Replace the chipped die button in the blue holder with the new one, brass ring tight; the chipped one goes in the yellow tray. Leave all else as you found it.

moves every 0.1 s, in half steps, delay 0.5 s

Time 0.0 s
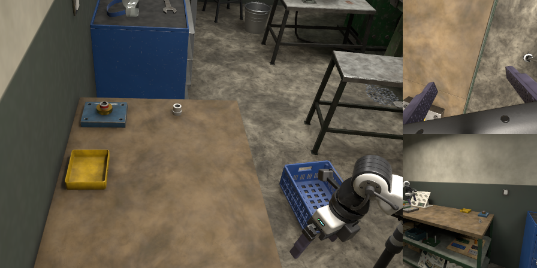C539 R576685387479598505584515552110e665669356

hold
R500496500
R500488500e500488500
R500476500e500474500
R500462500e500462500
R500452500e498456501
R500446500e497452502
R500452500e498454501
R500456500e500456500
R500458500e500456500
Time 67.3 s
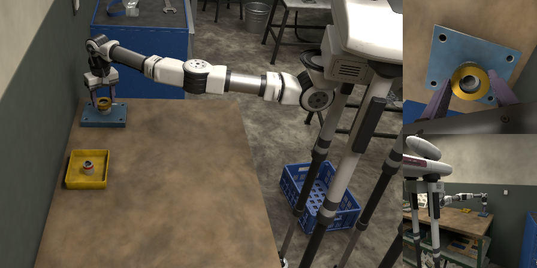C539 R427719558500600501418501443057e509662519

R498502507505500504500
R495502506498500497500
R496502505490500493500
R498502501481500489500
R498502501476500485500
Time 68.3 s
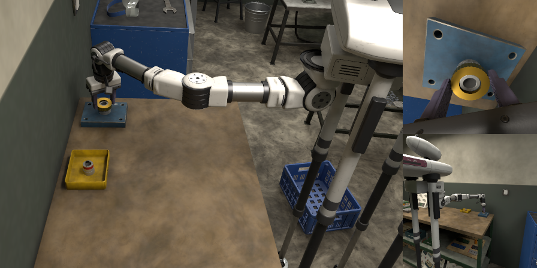C539 R427721559492599512418501443057e509664505

hold
hold
R500504500
R500510500
R500512500
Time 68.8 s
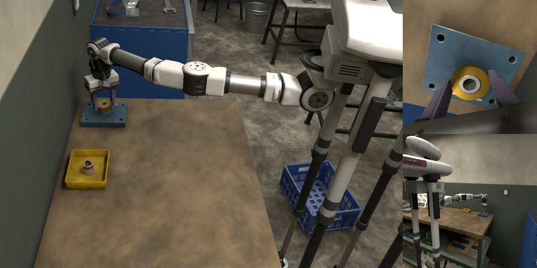C539 R427722558500600501418500443057e509663518

R500510500
hold
hold
R500502500500544500500
R500502500500590500500
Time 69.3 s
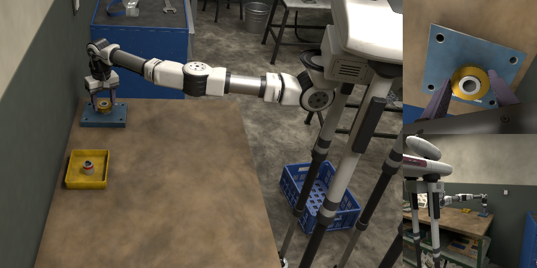C539 R427723558500600501418500443057e509664518

R500504500502612499500
R500504500502612499500
R500504500502614499500
R503504500500614500500
R503504500500614500500
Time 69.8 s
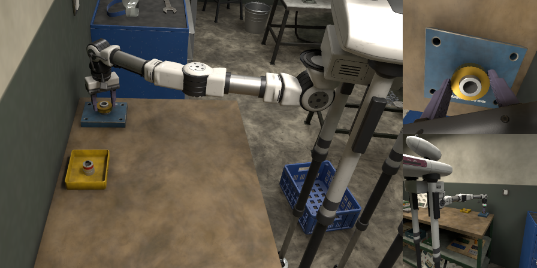C539 R427724558500600501408500460057e509664518

R503504500502614499500
R504504499500614497500
R504504499500614497500
R504504499500614497500
R505504496500614497500
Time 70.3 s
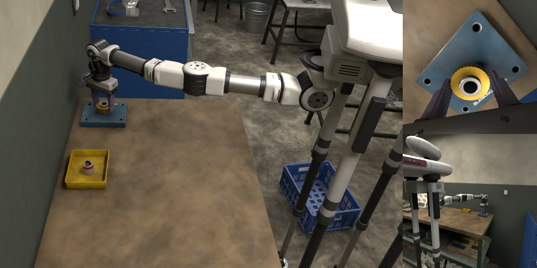C539 R427724558500600500417500556057e509664520

R505504496500614497500
R505504496500614497500
R505504496500614497500
R504504495500614497500
R504504495500614497500
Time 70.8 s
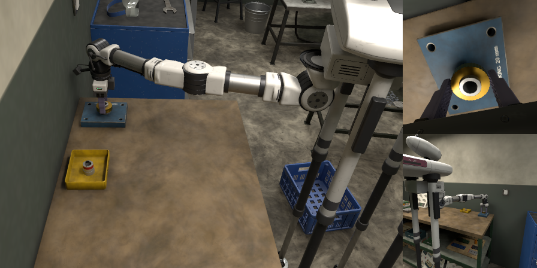C539 R426724559500600499503501600057e509664521

R502504493500612497500
R502504493500612497500
R502504493500614497500
R500504493499614498500
R500504493499614498500
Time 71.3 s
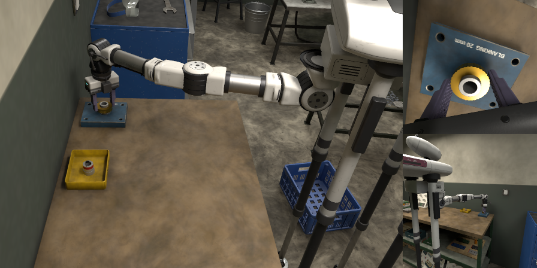C539 R427724559499600499587501550057e509664520

R498506494499612498500
R498506494499612498500
R498506494500614500500
R496506495500614500500
R496506495500614500500
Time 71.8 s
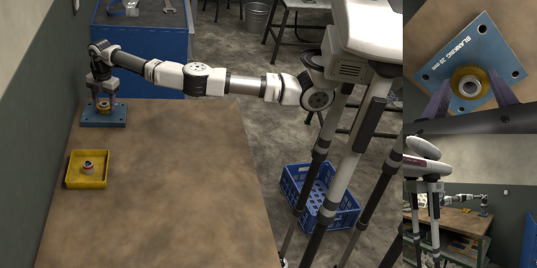C539 R427724559499600500589501453057e509664518

R495506496500606500510
R495506496501572502500
R496506498501526502500
R496506498500462503500
R498502501498412501500
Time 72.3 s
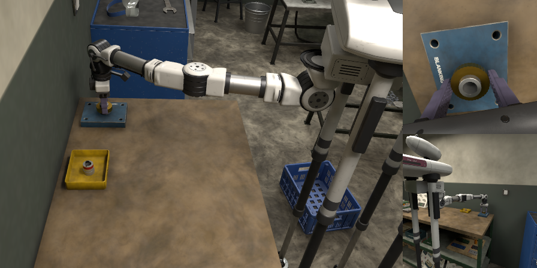C539 R427724559500600501508501400057e509664519

R500498500500388500500
R500498500500382500500
R500500500500382500500
R500500500498382501500
R500500500498382501500
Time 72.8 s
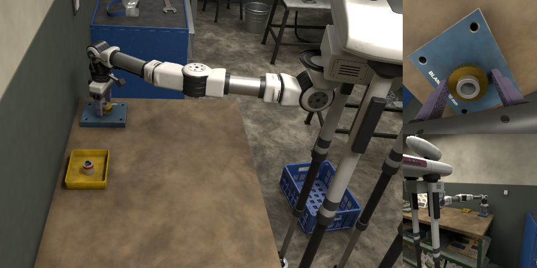C539 R427725558499600500486500401067e509665519

R500500500500382500500
R500500500500382500500
R500500500500382500500
R500500500498382501500
R500500500498382501500
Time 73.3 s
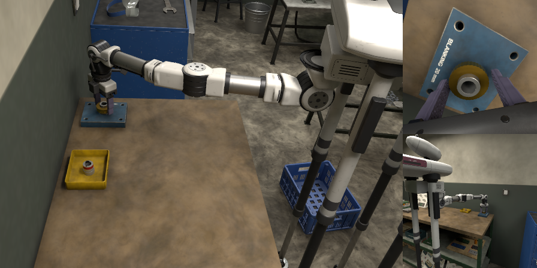C539 R427725558499600500578501437067e509664519

R500500500500384500500
R500500500500384500500
R500500500500382500500
R501502502500382500500
R500500500500382500500
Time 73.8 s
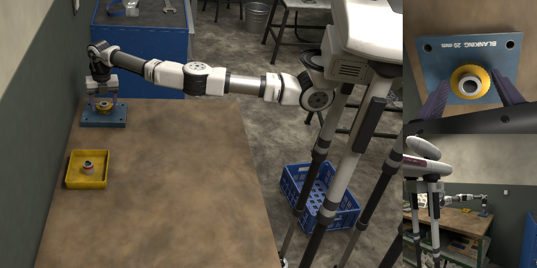C539 R427725558499600499593501536067e509664520

R500500500497382500500
R500500500497382500500
R501500502498382501500
R500500500500382500500
R500500500500382500500
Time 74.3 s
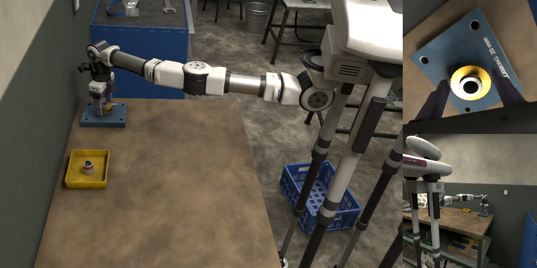C539 R427725559500600500516500599067e509664520

R500500500500382500500
R500500500498382501500e501506494
R499500498497382500500
R500502500499382498500
R500500500498384501500
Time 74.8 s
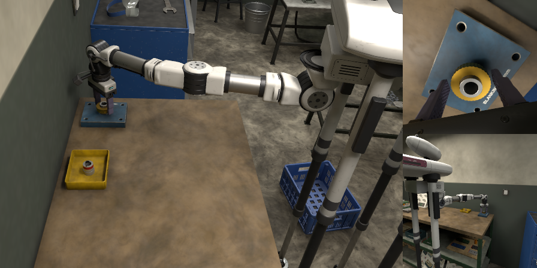C539 R427725558501600500422500563067e509664521

R500500500498390501500
R500500500500428500500
hold
R500500500500496500500
R500500500500500500460
